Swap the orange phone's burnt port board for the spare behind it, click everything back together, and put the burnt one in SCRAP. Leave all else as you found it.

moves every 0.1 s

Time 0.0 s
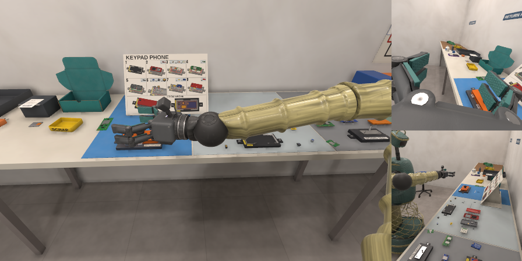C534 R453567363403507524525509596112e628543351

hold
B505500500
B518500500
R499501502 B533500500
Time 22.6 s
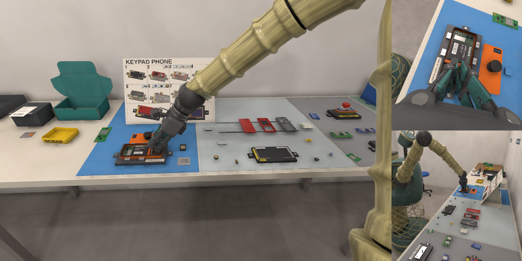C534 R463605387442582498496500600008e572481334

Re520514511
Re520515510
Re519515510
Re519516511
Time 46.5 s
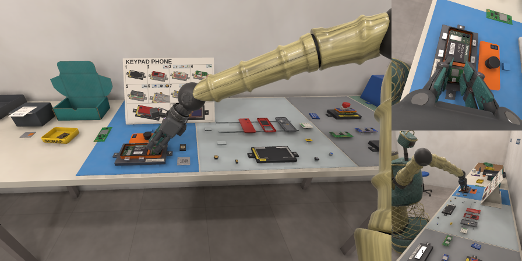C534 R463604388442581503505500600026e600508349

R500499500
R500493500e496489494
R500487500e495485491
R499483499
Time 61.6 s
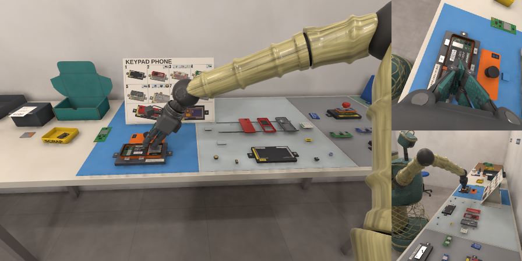C534 R459603387442581498496500600000e596509351

R498513500
R498516500
R498518500
R498519500
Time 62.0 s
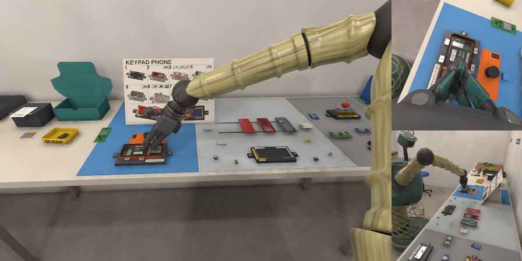C534 R459603388442582498496499600000e596508352

R498518500
R499513501
R499507501
R500504500
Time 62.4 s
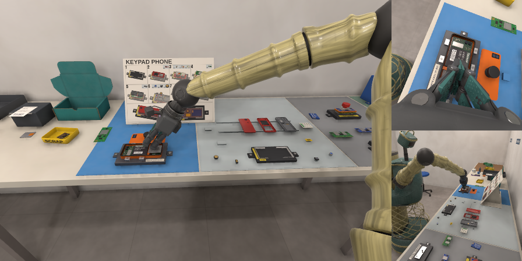C534 R459603387442582498496500600000e596508351

R500501500
hold
hold
R498493505500503501540e499497499
R495486512500507501540
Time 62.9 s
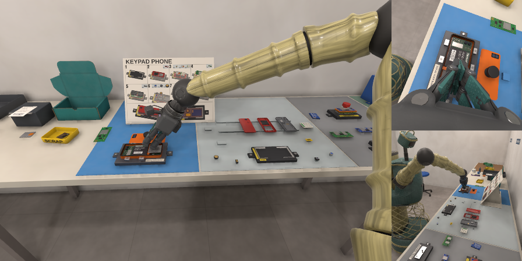C534 R459602388442581499498500600008e596507350

R491486519500512501540e478472488
R487490524501516501527e462459482
R486493527501518501500e452456479
R487494529501519501500e447459478
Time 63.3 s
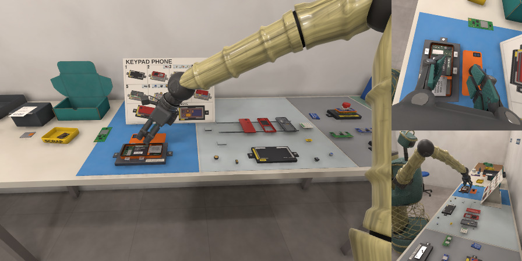C534 R454597398441580511519500598060e583493344

R488496529501519501500e444463478
R487496529501518501500e442468479
R488498524501516501500e447476482
R491501520501513501500e456484486
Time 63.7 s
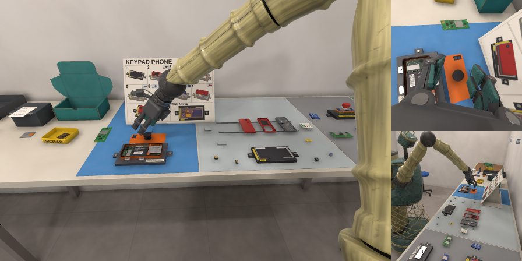C534 R450596409444579525541500591060e560481336

R495504513501509500500
R497505507501505500500
R498504503
R500502501500501500500
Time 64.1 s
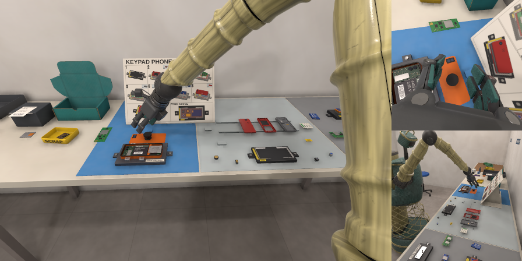C534 R448598414447579532551500586060e551479335

R500500500
hold
hold
hold
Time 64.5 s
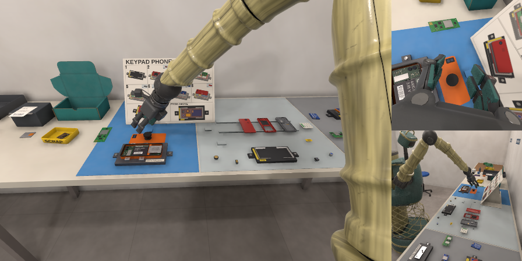C534 R448598414447579532552500586060e551479334

R499508499500500500489
R498516499e489504504
R499520500e489506506
R500519500e494507508
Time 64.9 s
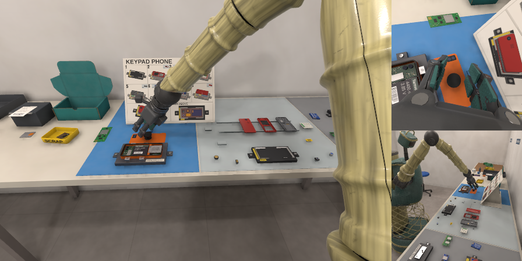C534 R447604414447579532552500586049e548480336

R501515500e497507508
R500511500e497505506
R499505500e498502503
Re499501501
